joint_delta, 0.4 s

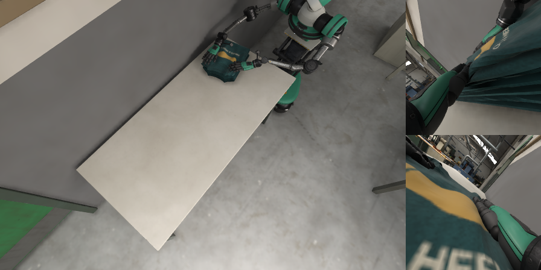R joints 56 44 -39 64 76 -27 -22, 736 -332 808, 43 13 -89, 86 24 45, 30, tips 56 103 74, 27 143 97, 4 154 102, -17 145 98, -40 123 86. L joints 71 15 -78 79 14 -34 54, 639 -124 809, 39 -28 -88, -72 50 -48, 29, tips 55 -104 74, 27 -143 97, 5 -153 102, -17 -145 97, -41 -125 80. Torso joints 185. Base. Camera 1640 566 2248, -27 -29 -92, -75 67 0

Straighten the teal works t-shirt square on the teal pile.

R501489495477506498481485t499500501i499497503m500494507r500498502l500500500 L503491487480514500490502t505503502i500501501m500502502r500509509l501502505 T499 B500500500
